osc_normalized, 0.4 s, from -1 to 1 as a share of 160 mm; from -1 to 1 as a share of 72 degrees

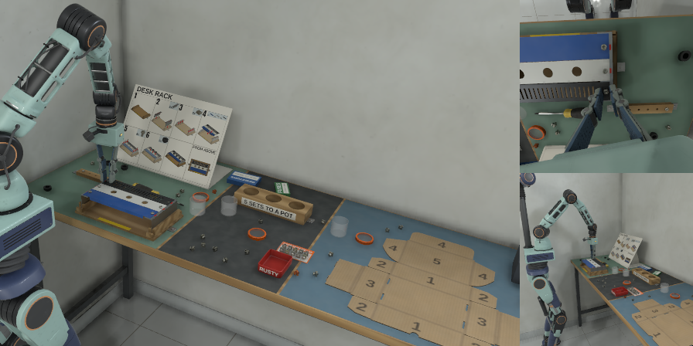R 471 22 90, -2 0 -100, -21 98 0, 17. Base. Camera -824 -1027 962, 83 33 -45, 41 -91 9

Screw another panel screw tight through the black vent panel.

[0.005, -0.004, -0.005, 0.007, 0.000, 0.625, 0.75, 0.000, 0.000, 0.000]
